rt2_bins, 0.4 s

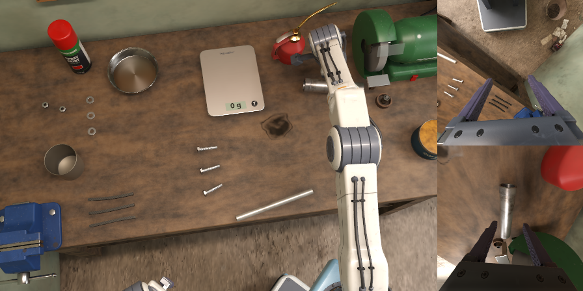R 619 -709 84, -19 -27 -94, 52 -84 14, 57. L 622 43 235, 0 0 -100, 0 100 0, 80. Camera 542 -64 1210, 18 -24 -95, -80 -60 0

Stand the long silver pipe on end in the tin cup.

0 128 128 89 128 128 128 72 128 128 128 128 128 128 0
